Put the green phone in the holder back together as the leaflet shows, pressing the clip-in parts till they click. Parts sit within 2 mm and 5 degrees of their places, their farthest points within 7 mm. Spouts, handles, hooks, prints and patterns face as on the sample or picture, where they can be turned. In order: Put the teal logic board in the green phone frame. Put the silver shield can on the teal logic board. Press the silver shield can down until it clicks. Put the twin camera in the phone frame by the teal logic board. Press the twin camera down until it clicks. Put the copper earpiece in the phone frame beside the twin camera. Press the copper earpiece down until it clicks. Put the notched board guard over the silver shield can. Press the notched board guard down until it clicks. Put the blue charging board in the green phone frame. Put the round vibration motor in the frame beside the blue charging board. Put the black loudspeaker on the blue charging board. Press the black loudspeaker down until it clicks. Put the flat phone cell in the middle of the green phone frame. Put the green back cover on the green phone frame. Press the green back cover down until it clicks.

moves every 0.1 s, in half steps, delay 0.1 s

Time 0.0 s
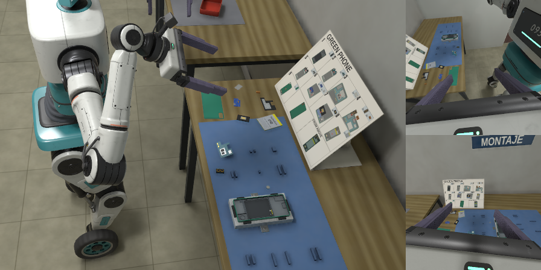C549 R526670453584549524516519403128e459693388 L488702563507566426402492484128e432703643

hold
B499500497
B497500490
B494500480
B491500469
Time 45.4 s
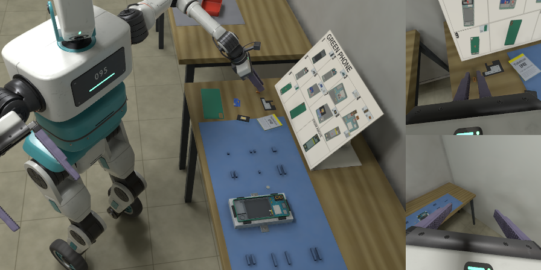C549 R441670348570549447433519429128e349693362 L583768549561579503504500400020e489700598

L500520500
L500522500
L501518498e507492499
Le504492500
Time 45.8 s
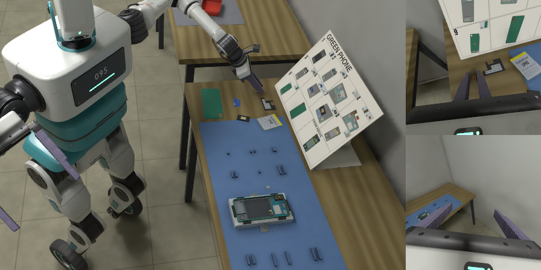C549 R441670348570549447433519429128e349693362 L583772549561579503504500400020e490699598

L500502500
hold
L500500500500500500488
hold
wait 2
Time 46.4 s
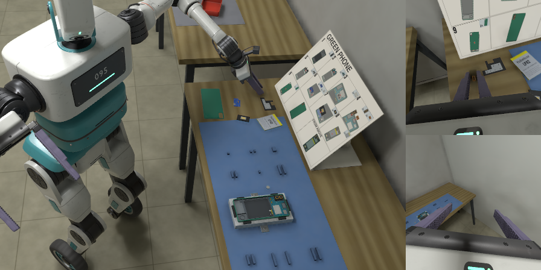C549 R441670348570549447433519429128e349693362 L584773549561579503504500400020e490699598

hold
hold
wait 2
L499490491498502499500
L499480480498506499500
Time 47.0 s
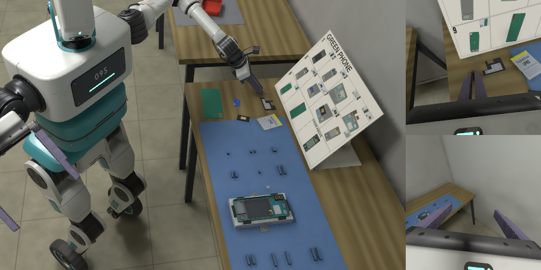C549 R441670348570549447433519429128e349693362 L584772549561579502503500400008e490699598

L502474458500512500500
L504472432500520500500
L505474414500526500500
L505476403500528500500
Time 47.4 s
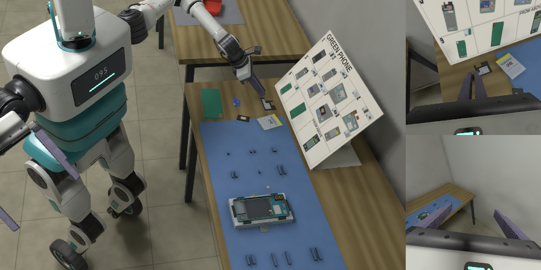C549 R441670348570549447433519429128e349693362 L584766535561579493489500401008e495697596

L505478398500530500500
L505482398500530500500
L505484398500530500500
L503486398500532500500
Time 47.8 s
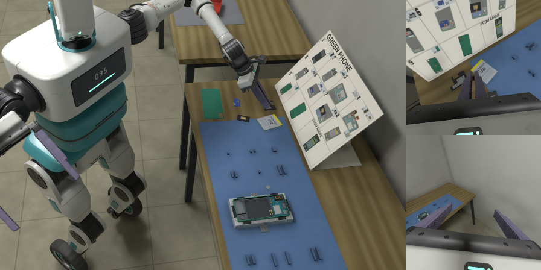C549 R441670348570549447433519429128e349693362 L585762513558579480467500406008e507693588

L503488398500532500500
L505490398498530499500
L505490398498530499500e549476444
L503490398500530500500
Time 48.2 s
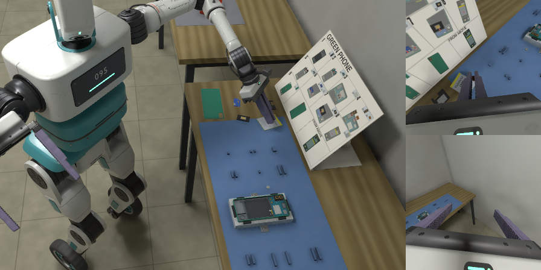C549 R441670348570549447433519429128e349693362 L586760490552579467446500416008e518688577

L503490398500530500500
L502494399500530500500
L504494400498532499500
L503494398498532499500
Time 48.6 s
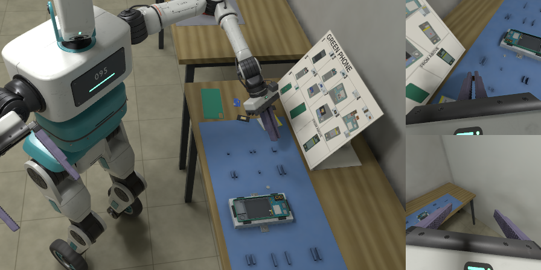C549 R441670348570549447433519429128e349693362 L587758467543579456428500431008e528685563

L503496398500530500500e534490423
L502496399500530500500e528490421
L502500399498530499500
L504500400498530499500
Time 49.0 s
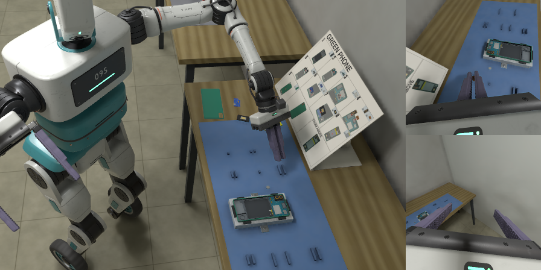C549 R441670348570549447433519429128e349693362 L587758445531579447414500449008e534684545

L501502401500530500500
L503504402501530498500
L504508406501528498500
L504510417498526499500
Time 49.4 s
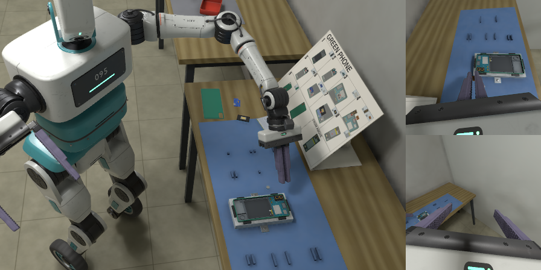C549 R441670348570549447433519429128e349693362 L588759423518579442405500470008e537690525

L503514434498520499500
L503516450499514497500
L501516466499510497500
L500516483500506500500
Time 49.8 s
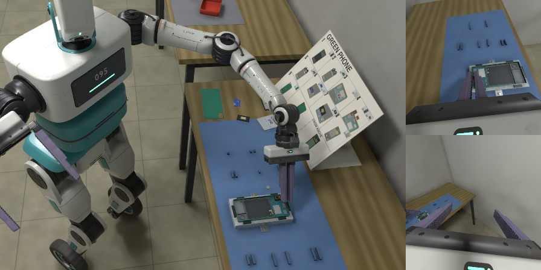C549 R441670348570549447433519429128e349693362 L588762411511579439402500482008e535697511

L502510494
hold
hold
hold
hold
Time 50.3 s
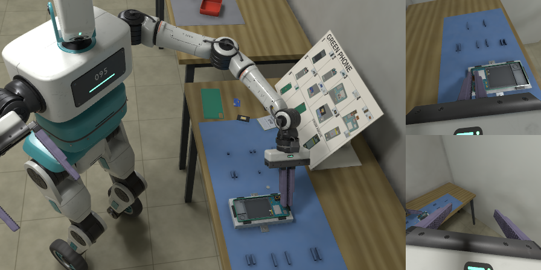C549 R441670348570549447433519429128e349693362 L588763410510579439401500483008e535698509

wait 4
L499504502
L499506502
L498508499
L498506499
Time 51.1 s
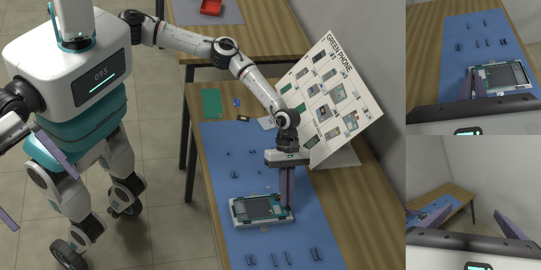C549 R441670348570549447433519429128e349693362 L588764411510579439401500483008e535698509

L500504500
hold
hold
hold
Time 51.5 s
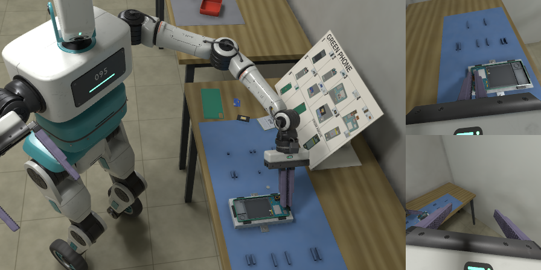C549 R441670348570549447433519429128e349693362 L588765410510579439401500483008e535699509

hold
hold
hold
L500500500500500500505
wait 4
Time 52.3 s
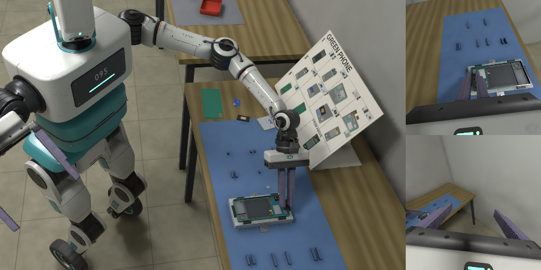C549 R441670348570549447433519429128e349693362 L588765410510579439401500483013e535699509

hold
L492500499
L486500498500500500487
L490498498
hold
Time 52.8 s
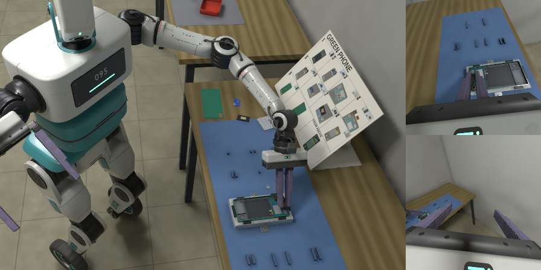C549 R441670348570549447433519429128e349693362 L586765410510579439401500483013e535698510

hold
hold
L500504500
L500508500
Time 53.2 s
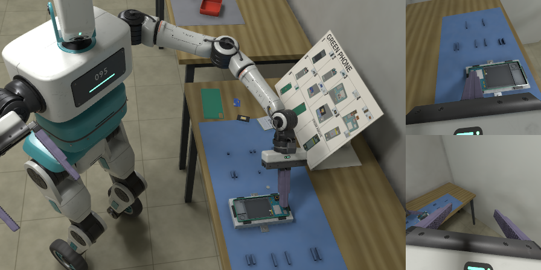C549 R441670348570549447433519429128e349693362 L586765410510579439401500483000e535698510

L500520504502500501500
L499530508506500502500
L497542512507502503500
L496550516509502504500
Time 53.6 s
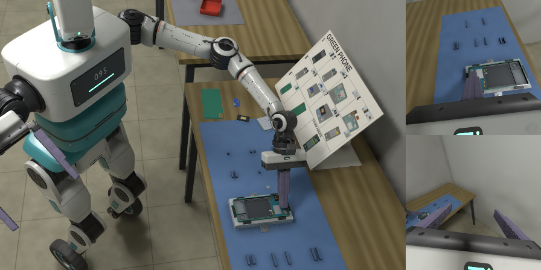C549 R441670349570548447433519429128e349693362 L586766410510579440401500483000e535699509

L494552515
hold
hold
L496532509507500503500
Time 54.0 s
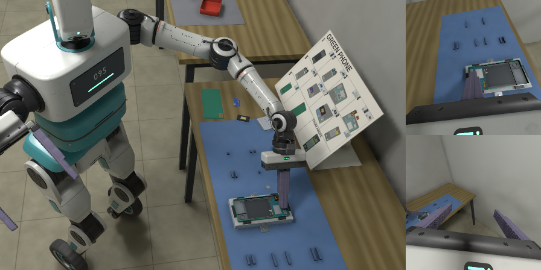C549 R441670349570548447433519429128e349693362 L586766410510579439401500483000e535699509

L498516504504500502500
L499500502502500501500
L502486501500500500540
L502476505500500500540
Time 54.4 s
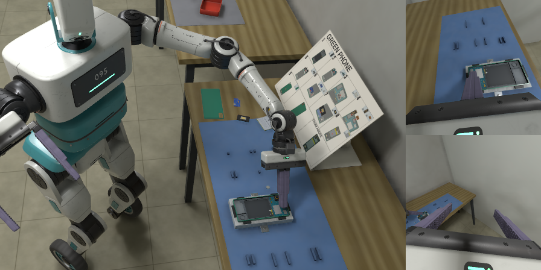C549 R442670348570549447433519429128e349693362 L586765411511579439401500483000e535698511

L500472517500500500540
L500474543500500500540
L502478570500500500540
L505480588500500500540e508474587
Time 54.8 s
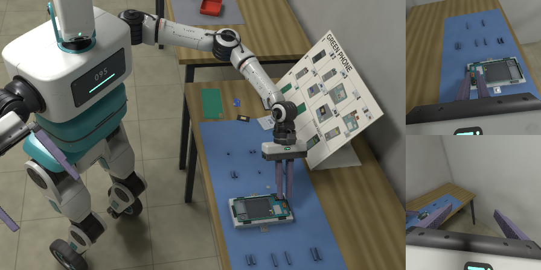C549 R441670348570549447433519429128e349693362 L587759419511579439401501483038e537694522

L503484598501500503532e501478593
L503490605
L503494605
L503496603
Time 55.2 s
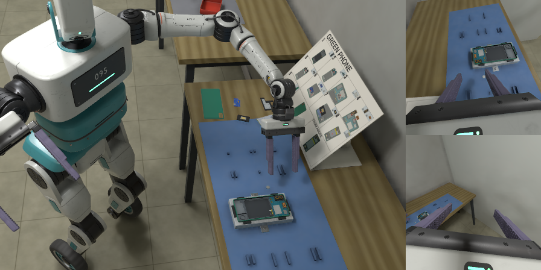C549 R441670348570548447433519429128e349693362 L587757442511579439402500482070e536691542

L503498603
L503502605
L504502606
L504502606
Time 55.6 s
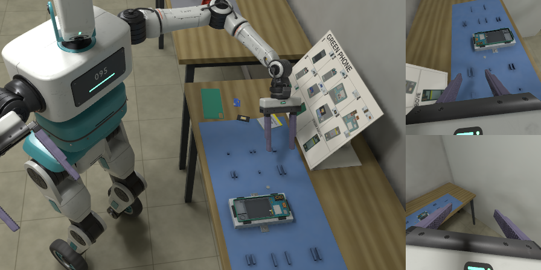C549 R441670348570549447433519429128e349693362 L588756465511579439402500483070e530692560

L503504605
L503506605500500500500
L503508603
L503512603
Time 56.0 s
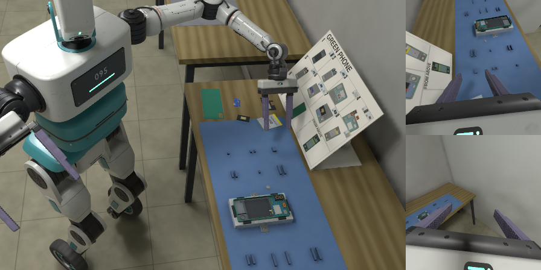C549 R441670348570549447433519429128e349693362 L589758488511579439402500483070e522693573

L505510604
L504514606
L503516603
L503520594
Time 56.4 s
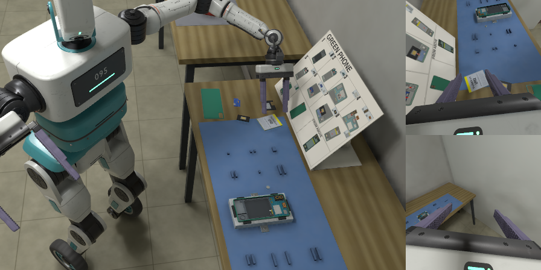C549 R441670348570548447433519429128e349693362 L590760512511579439402500483070e514694582

L504520586
L502524570
L500524552
L502522531
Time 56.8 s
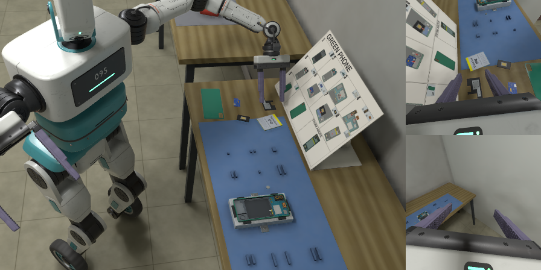C549 R441670348570548447433519429128e349693362 L590765527511579439402500483070e512694584

L502520516
hold
L499504502
hold
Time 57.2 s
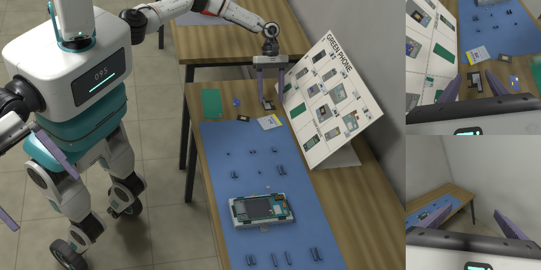C549 R441670348570549447433519429128e349693362 L590768529511579439402500483070e512694584

hold
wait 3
L503506486500500500460
L504512474500500500460
L503518467500500500460
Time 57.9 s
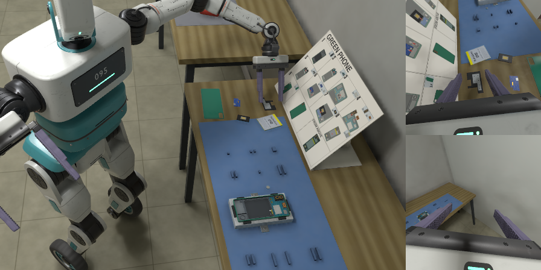C549 R441670348570548447433519429128e349693362 L591769527511579439402500483070e513695583

L503518467
L504512476500500500472
L502508486
L502508494
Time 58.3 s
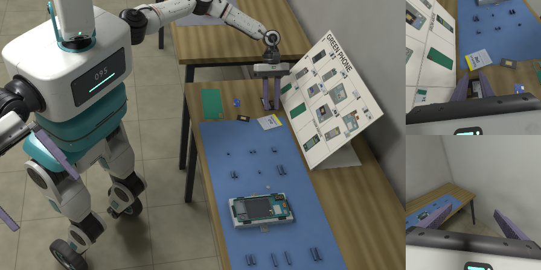C549 R441670348570549447433519429128e349693362 L591772521511579439402500483030e515696581

L501510498
L500510500
L499506502e503496499
L500506506500498500500e499494502
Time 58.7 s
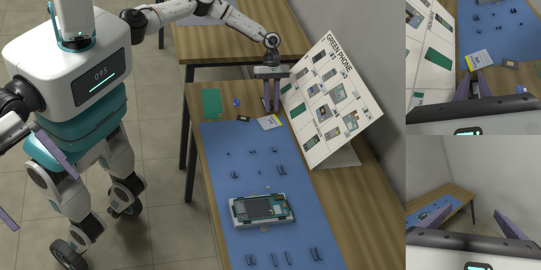C549 R441670348570548447433519429128e349693362 L592773521511579439402500483023e516696580

L499506513502496501500
L499506519502492501500
L500506522502486501500
L501506524502482501500
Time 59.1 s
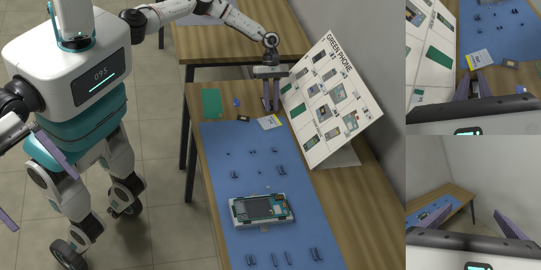C549 R441670348570549447433519429128e349693362 L592773523514578439402500478023e514695582

L501506524502480501500
L501506524502480501500
L501506524502482501500
L499506523502482501500
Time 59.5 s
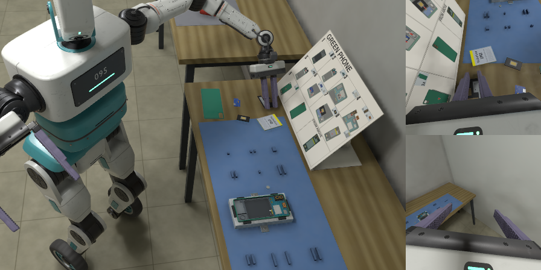C549 R441670348570549447433519429128e349693362 L592773527522578442407500464023e509694586

L496506524502480501500
L494506526502482501500
L490506530502486501500
L482506538502492501500
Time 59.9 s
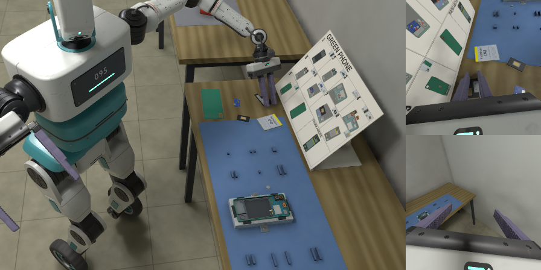C549 R441670348570548447433519429128e349693362 L591773531530578446412500452023e504693590

L474506548
L471506551
L470506553
L471506549
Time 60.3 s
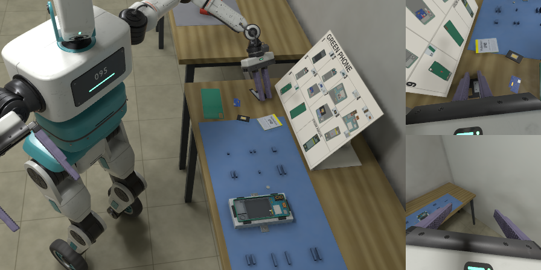C549 R441670348570549447433519429128e349693362 L586773541531578446413500450023e497691595

L475506546
L478506538e477502514
L483506532
L488506525
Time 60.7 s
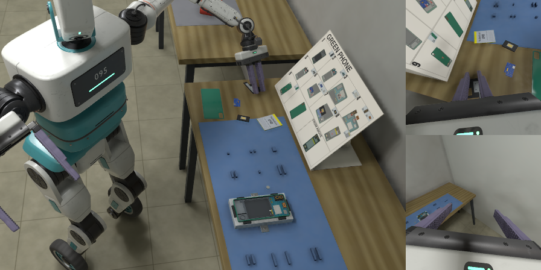C549 R441670348570549447433519429128e349693362 L582773549531578446413500450023e492691597

L491506518
hold
hold
hold
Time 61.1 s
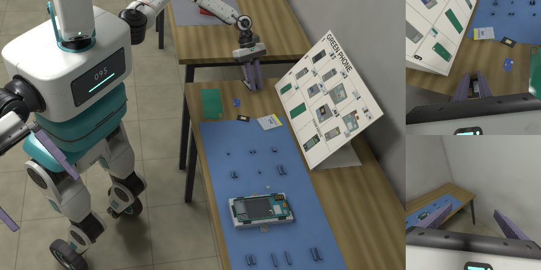C549 R441670348570548447433519429128e349693362 L580773551531578446413500450023e491690598

L496506505
L493506508
L488506514
L485506522
L485506522
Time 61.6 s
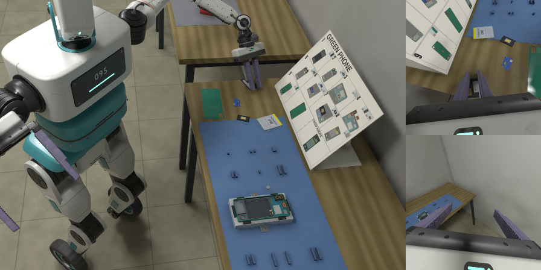C549 R441670348570548447433519429128e349693362 L579773553531578446413500450023e489690599

L485506520
L489506515
L493506512
hold
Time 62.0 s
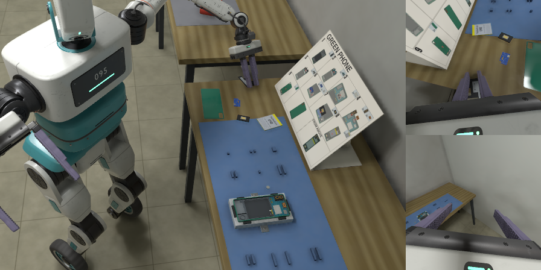C549 R441670348570548447433519429128e349693362 L576773556531578446413500450023e487690599

hold
hold
L499498502
L499490502502500501505
L496482505
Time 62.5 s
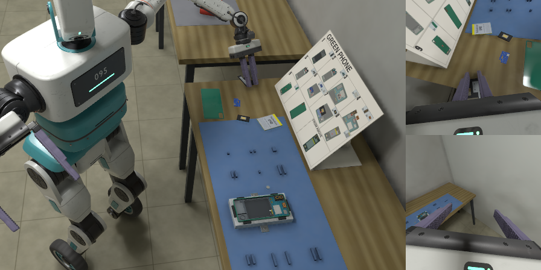C549 R441670348570549447433519429128e349693362 L576773557531579447413500450023e487689600

L487480512500500500500
L473480528
L462484545
L459490548e456500512
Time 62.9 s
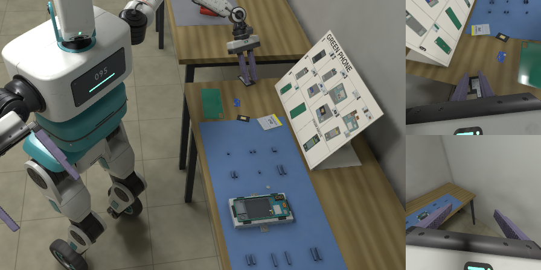C549 R441670348570549447433519429128e349693362 L572769562531579447413500450028e480688602

L464496539e459502509
L476506527
L488510514
L495508507
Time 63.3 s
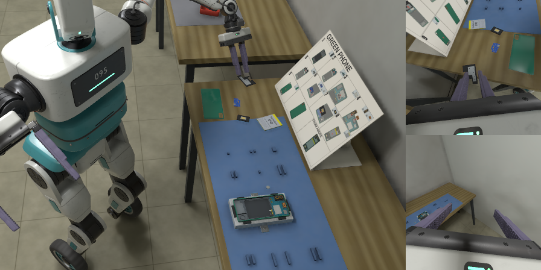C549 R441670348570548447433519429128e349693362 L565769569531579447413500450028e474688603

hold
hold
L500500500
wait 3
L500510500
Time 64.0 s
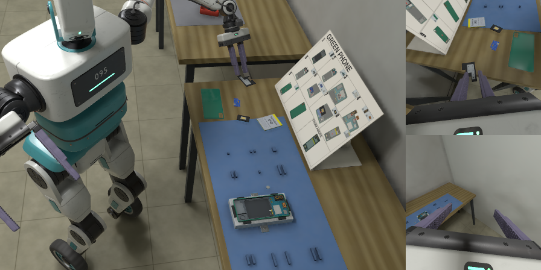C549 R441670348570549447433519429128e349693362 L565769570531579447413500450028e474688603

L499520502
L499522502
L500518500
hold
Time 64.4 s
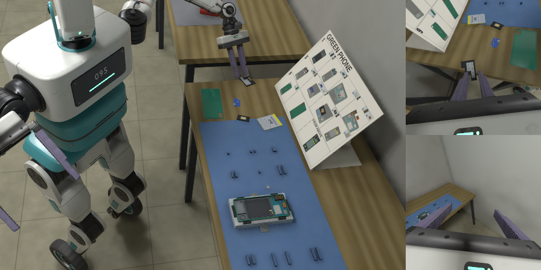C549 R441670348570549447433519429128e349693362 L565773570531579447413500450028e475689603

L500502500
hold
L497500501500500500487
hold
L500500500
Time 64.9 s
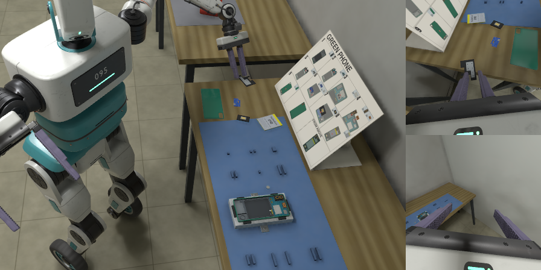C549 R441670348570549447433519429128e349693362 L564774570531579447413500450028e475689603

hold
hold
hold
hold
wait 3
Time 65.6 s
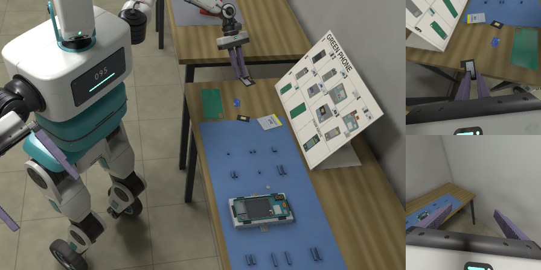C549 R441670348570549447433519429128e349693362 L565774570531579447413500450017e475689603

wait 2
L501490492
L502480479
L503474456500502500500
L506472433500506500500
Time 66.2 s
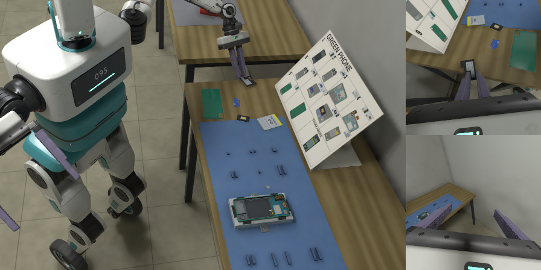C549 R441670348570549447433519429128e349693362 L565771567531579447413500450017e475688603

L509476415500506500500
L510478402500506500500
L510480396500508500500e529500492
L510482396498508499500
